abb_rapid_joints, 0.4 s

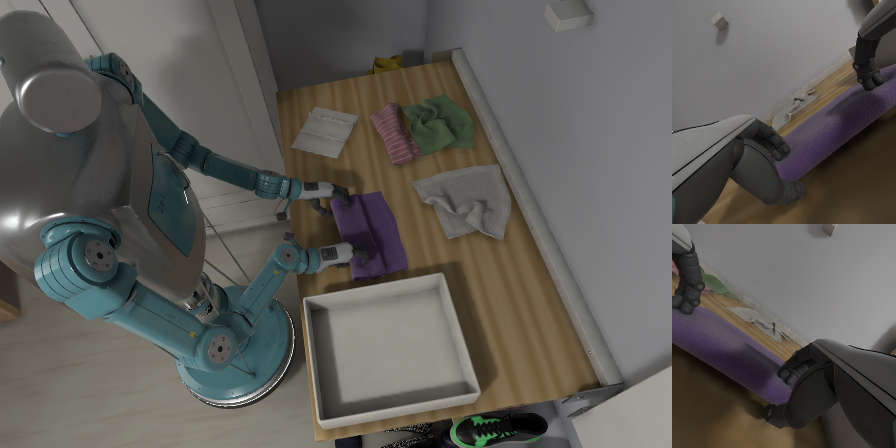R joints 26 20 -63 83 -32 -49 88, 504 -77 807, 38 12 -92, 92 -4 38, 43, tips 15 18 124, 21 76 126, 4 76 125. L joints 8 12 -35 88 -34 -37 63, 493 105 807, 39 -11 -91, -92 -5 -39, 44, tips 15 -17 124, 21 -76 125, 4 -76 125. Torso joints 394. Base. Camera 465 -670 1915, 1 55 -84, 98 -18 -11
T_ROB_R: MoveAbsJ [25.7,19.5,-62.6,83.2,-31.6,-49.4,87.8], vmax, fine, tool0;
T_ROB_R: g_MoveTo 42.7;
T_ROB_R: Set_thumb [14.9,18.2,124.2];
T_ROB_R: Set_index [21.3,76.0,125.5];
T_ROB_R: Set_middle [3.8,75.8,125.4];
T_ROB_L: MoveAbsJ [8.3,11.9,-35.5,87.7,-33.5,-37.3,63.4], vmax, fine, tool0;
T_ROB_L: g_MoveTo 43.6;
T_ROB_L: Set_thumb [15.2,-17.4,124.3];
T_ROB_L: Set_index [21.3,-76.2,125.4];
T_ROB_L: Set_middle [3.8,-76.0,125.3];
Set_torso [393.6];
Set_base [0.0,0.0,0.0];

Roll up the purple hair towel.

T_ROB_R: MoveAbsJ [26.7,19.5,-63.7,82.6,-31.6,-49.6,88.7], vmax, fine, tool0;
T_ROB_R: g_MoveTo 35.7;
T_ROB_R: Set_thumb [15.5,21.3,124.8];
T_ROB_R: Set_index [21.3,71.6,125.4];
T_ROB_R: Set_middle [3.8,73.3,125.1];
T_ROB_L: MoveAbsJ [9.2,11.8,-35.6,87.1,-32.8,-37.4,63.0], vmax, fine, tool0;
T_ROB_L: g_MoveTo 31.0;
T_ROB_L: Set_thumb [15.3,-27.6,122.9];
T_ROB_L: Set_index [21.3,-69.6,124.9];
T_ROB_L: Set_middle [3.8,-71.3,124.8];
Set_base [-0.1,0.0,0.0];
